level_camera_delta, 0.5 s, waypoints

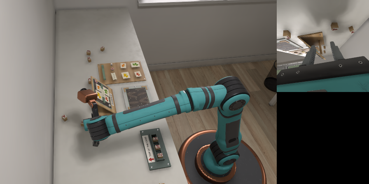R -136 975 665, -20 71 67, -96 0 -29, 44. Base. Camera 1907, 6 75 66, 100 -8 0

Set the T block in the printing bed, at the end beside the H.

R431528527500536501500 B500500500
